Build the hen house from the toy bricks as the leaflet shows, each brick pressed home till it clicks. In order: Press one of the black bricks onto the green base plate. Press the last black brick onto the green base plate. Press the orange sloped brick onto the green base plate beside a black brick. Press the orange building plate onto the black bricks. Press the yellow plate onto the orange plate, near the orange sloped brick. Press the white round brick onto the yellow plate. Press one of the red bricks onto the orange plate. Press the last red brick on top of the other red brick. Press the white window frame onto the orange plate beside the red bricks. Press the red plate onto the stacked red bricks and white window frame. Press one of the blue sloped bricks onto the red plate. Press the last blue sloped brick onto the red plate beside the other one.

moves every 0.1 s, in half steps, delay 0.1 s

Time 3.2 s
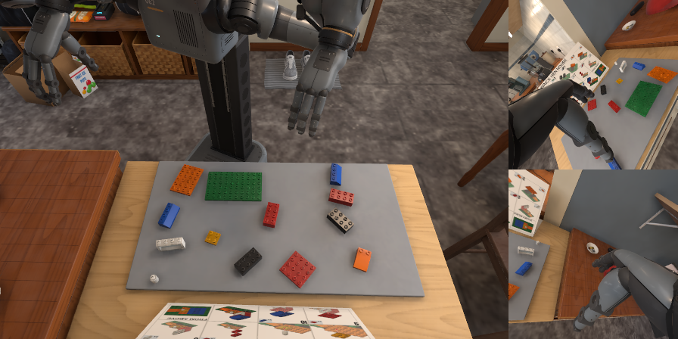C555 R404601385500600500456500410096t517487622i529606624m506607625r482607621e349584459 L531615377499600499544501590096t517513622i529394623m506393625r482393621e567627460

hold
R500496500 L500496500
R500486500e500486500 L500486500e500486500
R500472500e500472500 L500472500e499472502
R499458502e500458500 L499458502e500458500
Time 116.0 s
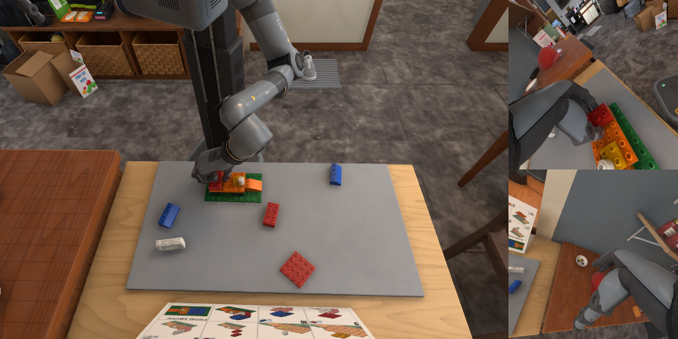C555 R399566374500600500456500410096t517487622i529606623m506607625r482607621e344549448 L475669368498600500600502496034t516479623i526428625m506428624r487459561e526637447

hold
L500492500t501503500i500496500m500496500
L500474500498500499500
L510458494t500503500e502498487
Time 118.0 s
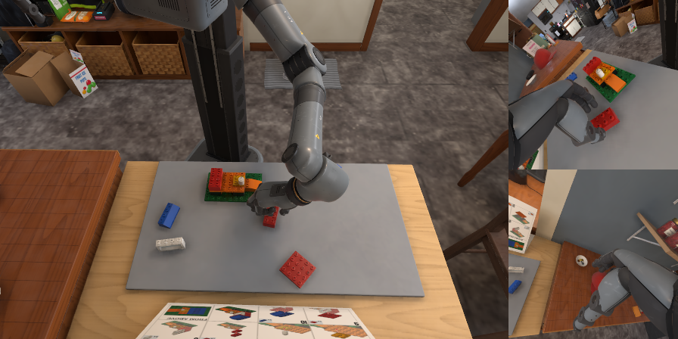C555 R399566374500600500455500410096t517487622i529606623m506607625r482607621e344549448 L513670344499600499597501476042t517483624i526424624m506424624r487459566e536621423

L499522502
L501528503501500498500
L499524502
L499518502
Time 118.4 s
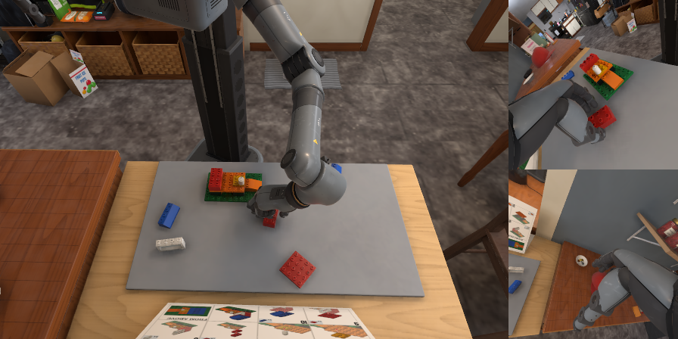C555 R399566374500600500455500410096t517487622i529606623m506607625r482607621e344549448 L513675345500600499597500476042t517483624i526424624m506424624r487459566e535622423

L500510500
L500504500
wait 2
Lt500493500i500505500m500505500
Lt500488500i499510500m500511500
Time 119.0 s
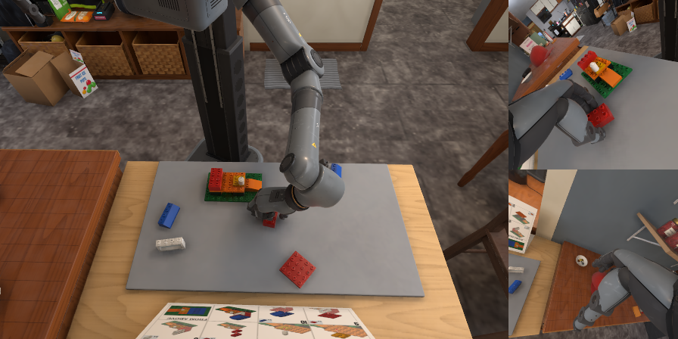C555 R399566374500600500455500410096t517487622i529606623m506607625r482607621e344549448 L513677344500600499597500476042t517483624i526424624m506424624r487459566e534622423

Lt500489500i499511500m500511500
Lt500496499i500501500m500501500
Lt501484495i500505498m500505497r500500498
Lt503471489i499512496m500511494r500500497
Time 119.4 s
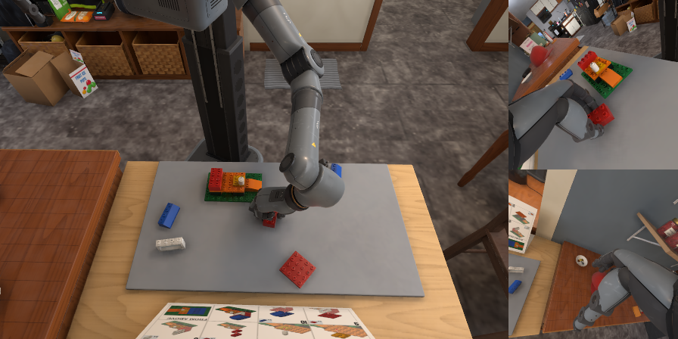C555 R399566374500600500455500410096t517487622i529606623m506607625r482607621e344549448 L513676345500600499597500476028t517476624i526431625m506431625r487459566e534622423

Lt504467487i499516495m500516493
Lt504469488i499517495r500500497
L500496500t504469488i499518495m500517494r500500497
L499488502
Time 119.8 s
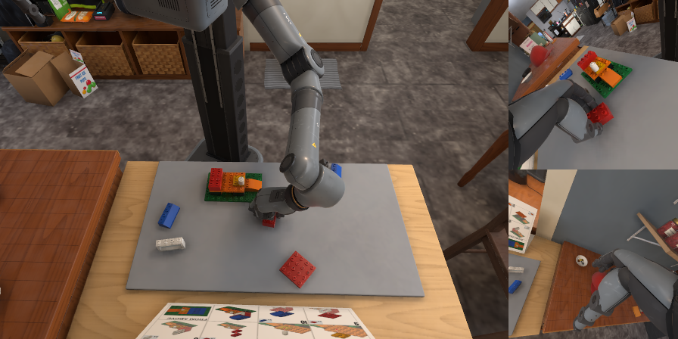C555 R399566374500600500455500410096t517487622i529606623m506607625r482607621e344549448 L513677344500600499597500476025t517472623i526430624m506430624r487459563e534622423

L499480502t504468487r500500497
L500474500
L501478498
L500488500r500499498
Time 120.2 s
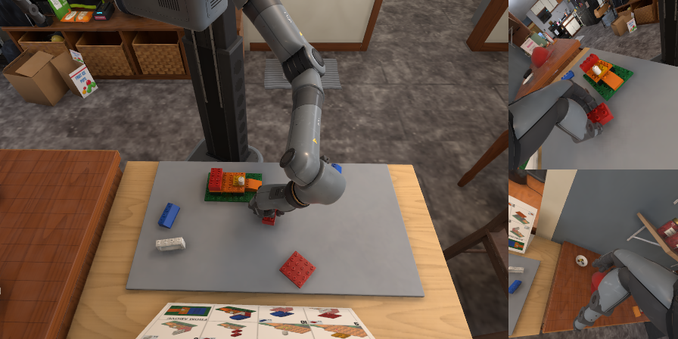C555 R399566374500600500455500410096t517487622i529606623m506607625r482607621e344549448 L513673345500600499597500476025t517472623i526430624m506431624r487459559e535622423

hold
hold
Lr500499499
L496492503
L490480506499498502500
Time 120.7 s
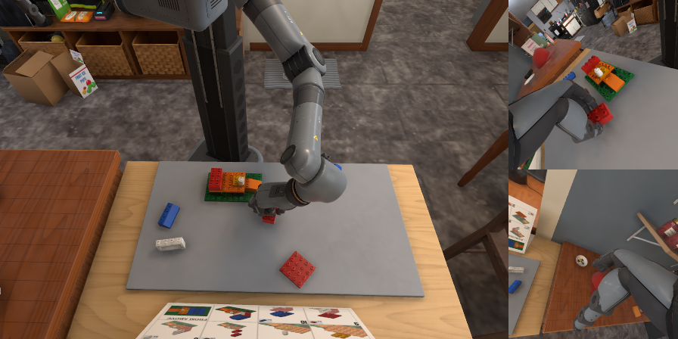C555 R399566374500600500455500410096t517487622i529606623m506607625r482607621e344549448 L513671345500600499597500476025t517472623i526430624m506431624r487458557e536621423

L476464517499496502500
L454448531502494501500
L438440541502490501500
L429444546501488503500
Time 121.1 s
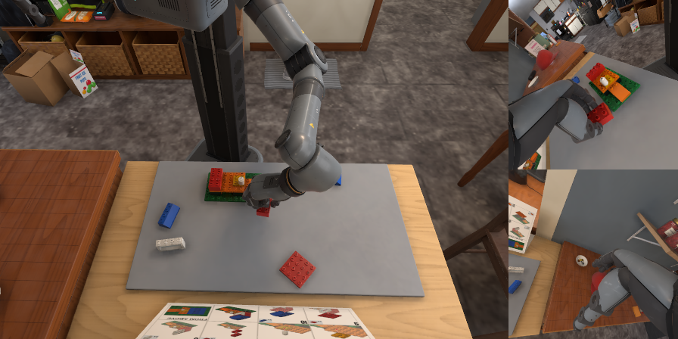C555 R399566374500600500455500410096t517487622i529606623m506607625r482607621e344549448 L507664348499600499598501479025t517472623i526430624m506431624r486457557e537622427

L423460549501488503500
L418482554501488503500
L416498555501488503500
L415506556501488503500
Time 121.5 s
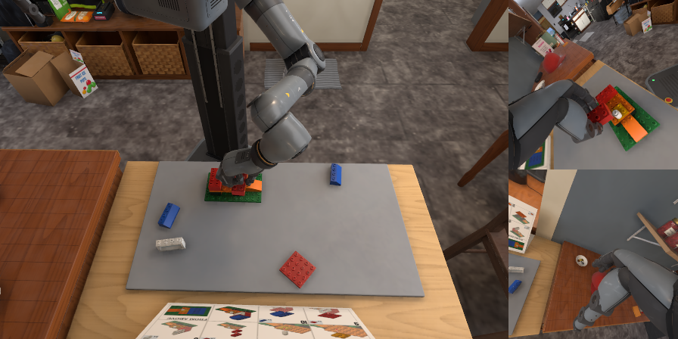C555 R399566374500600500455500410096t517487622i529606623m506607625r482607621e344549448 L491656358498600499599502487025t517472623i526430624m506431624r486457557e537626435

L428514547502490501500
L455522529502494501500
L478522514
L494516504
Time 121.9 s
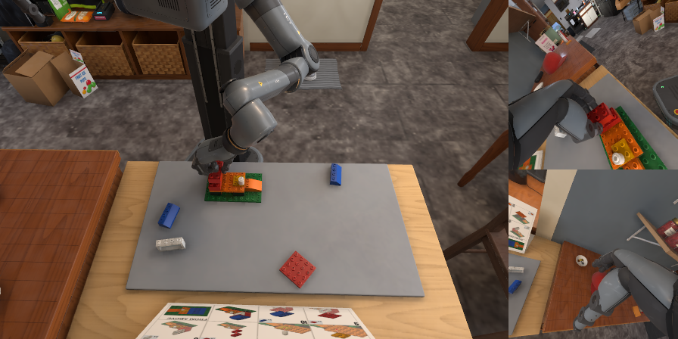C555 R398566374500600500455500410096t517487622i529606623m506607625r482607621e344549448 L476659368498600500600502495025t517472623i526430624m506431624r486457557e535630442

L502508501
L502504501
hold
hold
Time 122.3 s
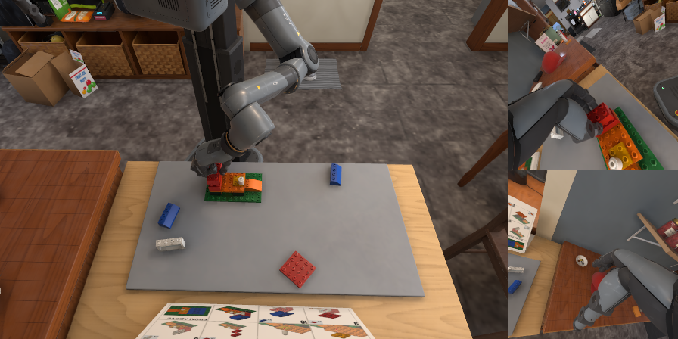C555 R399566374500600500456500410096t517487622i529606623m506607625r482607621e344549448 L475661368497600500600503495025t517472623i526430624m506431624r486457557e535631443

hold
hold
L500504500
L500508500499498502500
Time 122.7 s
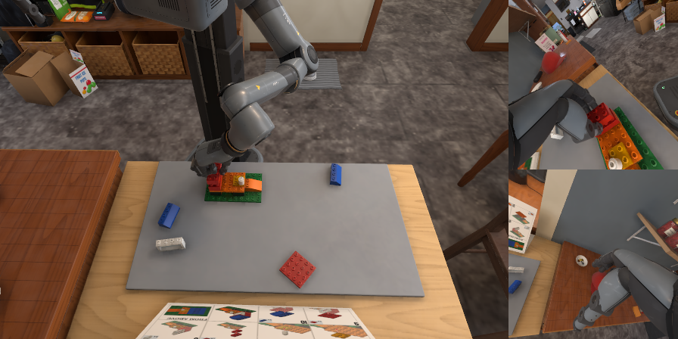C555 R399566374500600500455500410096t517487622i529606623m506607625r482607621e344549448 L475661368497600500600503495025t517472623i526430624m506431624r486457557e535631443

L500510500
L500510500
L500508500
L500506500
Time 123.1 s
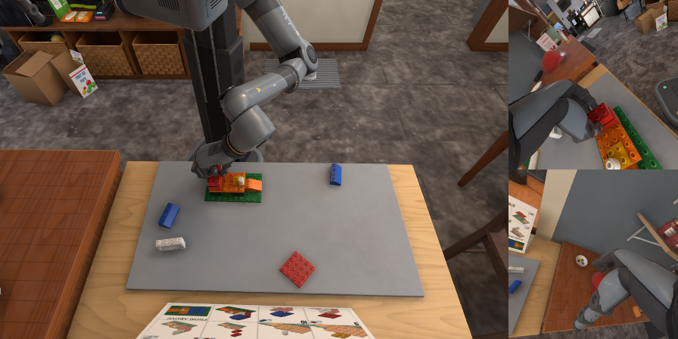C555 R399566374500600500455500410096t517487622i529606623m506607625r482607621e344549448 L475663368497600500600503496025t517472623i526430624m506431624r486457557e534631444

hold
hold
L500504500
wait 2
L500514500
L500524500
L502532501
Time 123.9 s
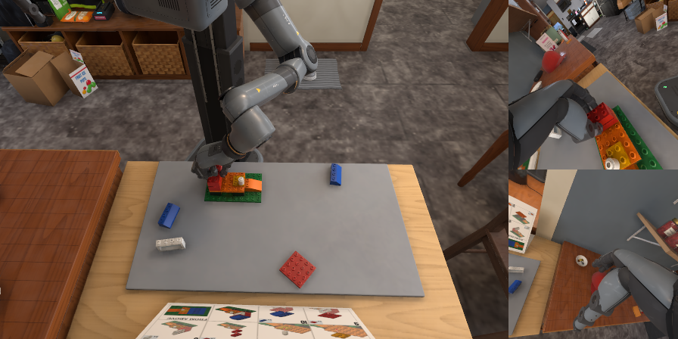C555 R399566374500600500455500410096t517487622i529606623m506607625r482607621e344549448 L475664368496600499600503496025t517472623i526430624m506431624r486457557e534631444

L502542501
L500540500
L502540501
hold
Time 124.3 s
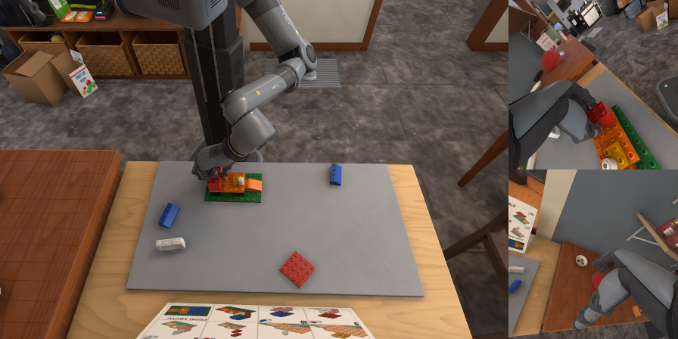C555 R399566375500600500456500410096t517487622i529606623m506607625r482607621e344549448 L475666368496600498600504496025t516473623i526431624m506431623r486457557e534632445

L503530499
L503518499
L503506499
L503500499
